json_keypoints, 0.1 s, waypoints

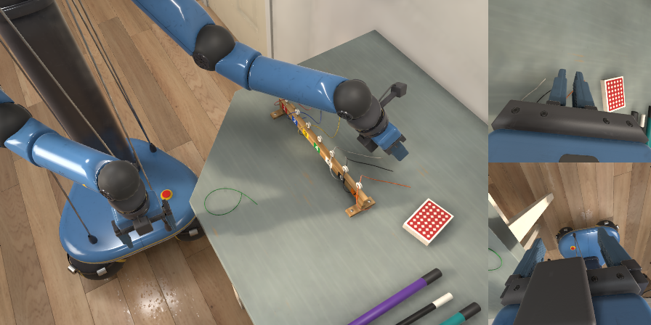R 515 100 806, 0 0 -100, 0 -100 0, 94. L 607 683 869, 22 52 -82, 97 0 25, 16. Camera 1013 194 1676, -55 17 -82, 40 91 -8
{"right": {"points": [515.0, 99.8, 925.7, 514.9, 156.8, 805.7, 514.9, 42.8, 805.7]}, "left": {"points": [580.8, 620.4, 968.3, 623.9, 683.2, 873.8, 589.4, 683.3, 864.9]}}

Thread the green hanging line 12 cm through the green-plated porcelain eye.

{"right": {"points": [515.1, 99.6, 925.7, 515.0, 156.6, 805.7, 515.0, 42.6, 805.7]}, "left": {"points": [563.0, 563.2, 1002.4, 603.7, 615.3, 901.0, 571.4, 619.2, 895.4]}}
